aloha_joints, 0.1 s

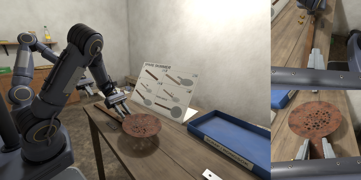R joints -2 32 15 116 -72 92 -28, 386 -316 62, -5 -82 -58, -100 6 0, 31. L joints 10 24 26 119 40 40 70, 371 -19 101, -3 -82 -57, -100 4 0, 0. Torso joints 388. Base. Camera 10 -726 400, 69 63 -35, 66 -75 -3
[0.167, 0.415, 0.449, 2.074, 0.697, 0.695, 1.229, 0.00, -0.029, 0.562, 0.259, 2.024, -1.257, 1.611, -0.483, 0.29, 0.388, 0.000, 0.000, 0.000]

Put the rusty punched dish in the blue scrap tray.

[0.166, 0.415, 0.449, 2.074, 0.697, 0.695, 1.228, 0.00, 0.047, 0.513, 0.216, 2.014, -1.344, 1.543, -0.580, 0.00, 0.388, 0.000, 0.000, 0.000]
